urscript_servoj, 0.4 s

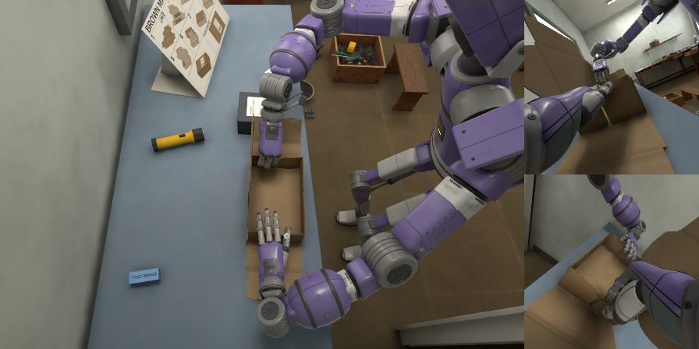R joints 100 30 -87 92 89 -50 -34, 508 22 61, 11 0 -99, 3 100 0, 9, tips 16 32 124, 21 56 125, 4 56 125, -12 56 121. L joints 67 32 -11 38 97 -105 -95, 494 271 5, -13 -53 -84, -15 84 -51, 30, tips 55 -104 75, 27 -143 97, 4 -153 102, -17 -146 96. Torso joints 426. Base. Camera 576 529 948, -4 -46 -89, -100 3 4
servoj([1.7388, 0.5196, -1.5164, 1.6009, 1.5567, -0.8687, -0.5881]) # right
rq_move(230) # right
set_thumb([0.016, 0.032, 0.124]) # right
set_index([0.021, 0.056, 0.125]) # right
set_middle([0.004, 0.056, 0.125]) # right
set_ring([-0.012, 0.056, 0.121]) # right
servoj([1.1641, 0.5667, -0.1853, 0.6551, 1.6926, -1.8326, -1.6647]) # left
rq_move(176) # left
set_thumb([0.055, -0.104, 0.075]) # left
set_index([0.027, -0.143, 0.097]) # left
set_middle([0.004, -0.153, 0.102]) # left
set_ring([-0.017, -0.146, 0.096]) # left
set_torso([0.426])
set_base([0.000, 0.000, 0.0000])

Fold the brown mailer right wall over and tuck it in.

servoj([1.8793, 0.5897, -1.4601, 1.6895, 1.6727, -0.9972, -0.5379]) # right
rq_move(92) # right
set_thumb([0.015, 0.005, 0.124]) # right
set_index([0.021, 0.085, 0.126]) # right
set_middle([0.004, 0.085, 0.125]) # right
set_ring([-0.012, 0.085, 0.122]) # right
servoj([1.1643, 0.5640, -0.1904, 0.6494, 1.6851, -1.8292, -1.6614]) # left
rq_move(174) # left
set_thumb([0.057, -0.103, 0.075]) # left
set_ring([-0.019, -0.142, 0.101]) # left
set_base([0.000, 0.000, 0.0004])
